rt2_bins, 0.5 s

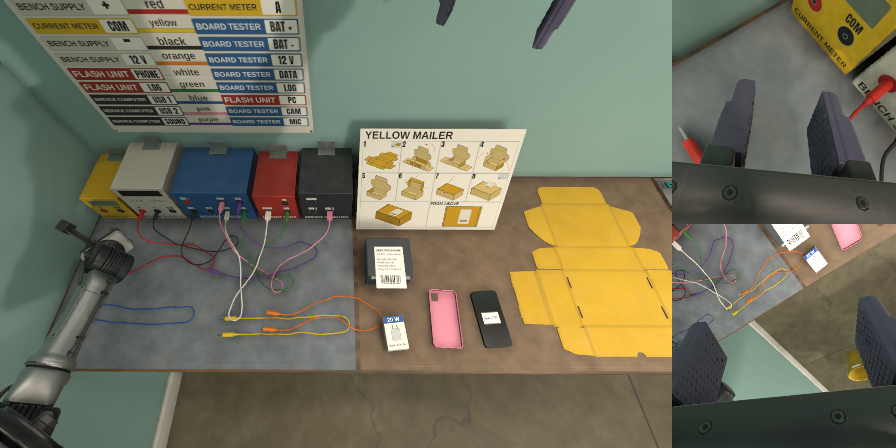R 613 25 642, 0 0 -100, 0 -100 0, 94. L 274 731 91, 28 79 -54, 94 -34 -1, 40. Base. Camera 219 28 822, 43 21 -88, 43 -90 0

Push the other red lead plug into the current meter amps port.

0 128 128 128 128 128 128 0 97 126 124 128 127 199 146 128 128 128
